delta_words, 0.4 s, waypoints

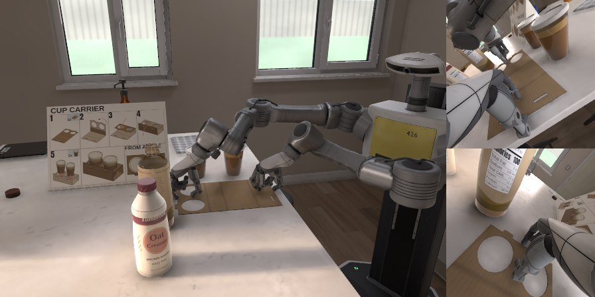R -126 532 966, 6 100 -3, -99 6 -15, 20, tips 16 28 122, 16 82 125, 6 47 81, -11 43 71. L 142 534 1016, -7 100 2, 99 7 15, 24, tips 15 -20 123, 17 -74 124, 7 -47 80, -11 -44 71. Base. Camera 540, 0 35 94, 100 1 0

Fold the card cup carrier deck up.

R right 6 up 14 away 2 tipnear 1 tipleft 6 close 15t500500500i502482496m500500499r501500500 L left 6 up 11 near 3 tipaway 1 tipright 7 close 13t503484498i500500500m500500500r500500500 B500500500
